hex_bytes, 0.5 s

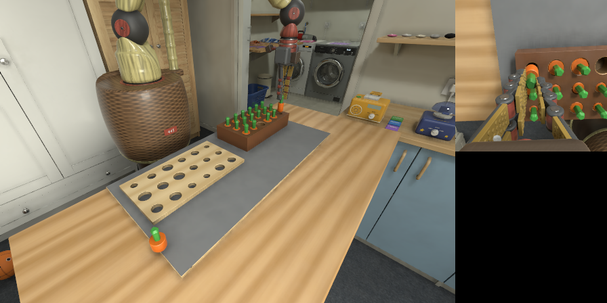R 218 271 832, 0 100 0, -68 0 -73, 13. Camera 419, -1 55 83, 100 2 0

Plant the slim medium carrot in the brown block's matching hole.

7FE80295F800800800FFB
